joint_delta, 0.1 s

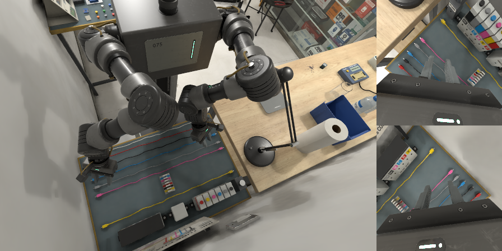R joints 109 -21 127 130 47 -30 20, 471 -397 181, 39 -22 -89, -49 -87 0, 42. L joints 112 -13 -123 118 -73 -6 73, 443 72 182, 36 27 -89, 59 -80 0, 27. Torso joints 839. Base. Camera 645 -186 1020, -33 22 -92, 32 94 11

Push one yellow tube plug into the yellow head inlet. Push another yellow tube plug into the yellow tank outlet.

R471471526418396561729527 L463513470414501532512540 B500500500
